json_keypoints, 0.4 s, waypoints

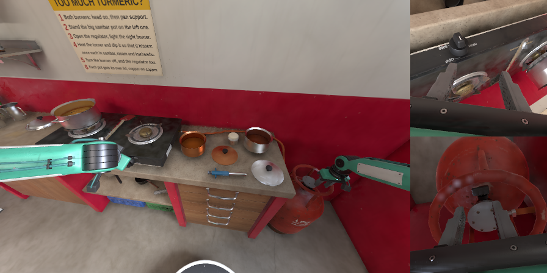R 537 -661 664, 8 -1 -100, 16 99 0, 39. L 510 343 948, 61 38 -69, 14 81 57, 61. Base. Head -1 40. Camera 140 -3 1363, 76 -1 -65, -2 -100 0
{"right": {"points": [527.9, -659.3, 783.7, 532.6, -689.9, 664.0, 542.2, -631.2, 664.2]}, "left": {"points": [437.1, 297.4, 1031.4, 516.3, 376.2, 971.6, 504.6, 310.5, 924.9]}, "base": [0.0, 0.0, 0.000], "head": [-0.018, 0.698]}

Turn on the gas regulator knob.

{"right": {"points": [530.7, -660.5, 706.6, 536.0, -691.4, 587.0, 545.6, -632.8, 587.1]}, "left": {"points": [436.6, 297.9, 1031.2, 515.8, 376.7, 971.4, 504.2, 311.0, 924.8]}, "base": [-0.1, -0.1, 0.000]}
